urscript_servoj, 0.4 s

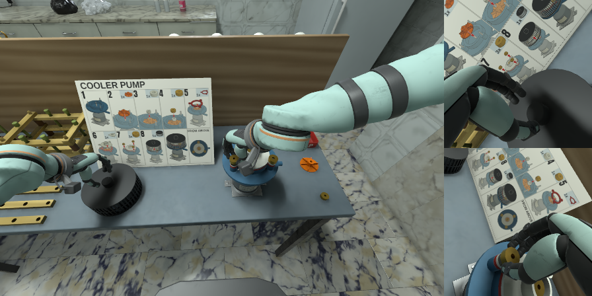R joints 117 58 -105 129 -136 55 -115, 430 -49 184, 1 0 -100, 83 55 0, 16, tips 12 25 104, 20 54 105, 5 53 105. L joints 13 72 -8 126 76 -78 56, 440 330 103, 0 0 -100, -99 17 0, 36, tips 13 -15 104, 20 -63 105, 5 -63 105. Torso joints 230. Base. Head -2 41. Camera 150 -3 551, 65 -3 -76, -4 -100 1
servoj([2.0437, 1.0099, -1.8272, 2.2594, -2.3771, 0.9671, -2.0101]) # right
rq_move(204) # right
set_thumb([0.012, 0.025, 0.104]) # right
set_index([0.020, 0.054, 0.105]) # right
set_middle([0.005, 0.053, 0.105]) # right
servoj([0.2225, 1.2623, -0.1356, 2.2008, 1.3258, -1.3623, 0.9724]) # left
rq_move(141) # left
set_thumb([0.013, -0.015, 0.104]) # left
set_index([0.020, -0.063, 0.105]) # left
set_middle([0.005, -0.063, 0.105]) # left
set_torso([0.230])
set_base([0.000, 0.000, 0.0000])
set_head([-0.0410, 0.7168])

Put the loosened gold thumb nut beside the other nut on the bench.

servoj([2.0412, 1.0225, -1.8262, 2.2526, -2.3457, 0.9256, -2.0544]) # right
rq_move(251) # right
set_thumb([0.015, 0.039, 0.100]) # right
set_index([0.019, 0.047, 0.103]) # right
set_middle([0.005, 0.047, 0.103]) # right
set_index([0.020, -0.064, 0.105]) # left
set_base([0.000, 0.000, -0.0001])
